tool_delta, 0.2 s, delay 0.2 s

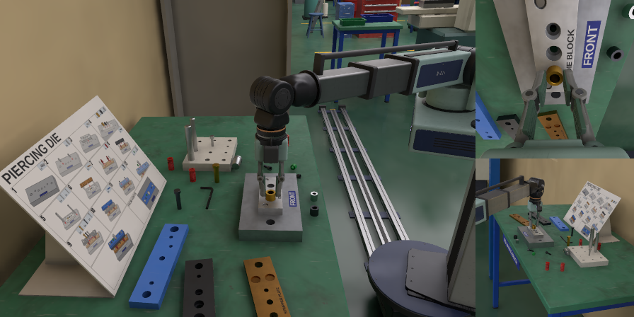R 58 476 751, -1 100 -2, 100 1 -8, 23. Base. Camera 556, -2 46 89, 100 4 0

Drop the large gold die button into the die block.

R500500510500503500492
